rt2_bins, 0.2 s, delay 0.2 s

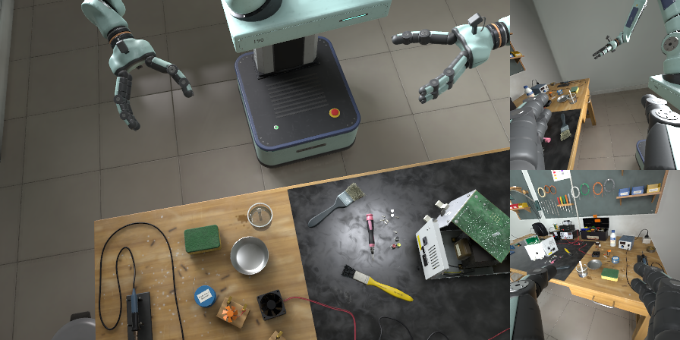R 473 -488 289, 90 27 -34, 23 -96 -15, 132, tips 0 -78 177, 15 76 179, -15 76 179. L 535 136 289, -2 -97 -23, -99 5 -11, 152, tips 0 92 177, 15 -91 178, -15 -91 178. Camera 1094 -330 1180, -40 3 -91, 24 97 -7

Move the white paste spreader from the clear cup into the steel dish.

0 153 142 110 120 131 153 76 128 131 129 128 122 129 128 122 129 128 128 128 128 128 128 0 128 128 128 128 128 128 128 128 128
